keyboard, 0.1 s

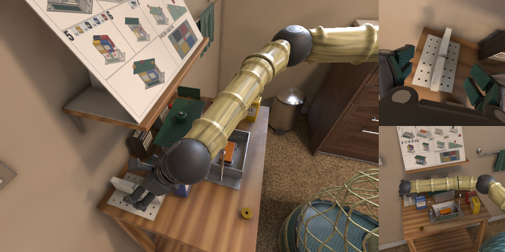R -162 482 255, -61 76 22, 34 0 94, 102. Camera 581, -5 71 70, 100 7 0

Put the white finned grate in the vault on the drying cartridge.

> a8 f3 w3 x40
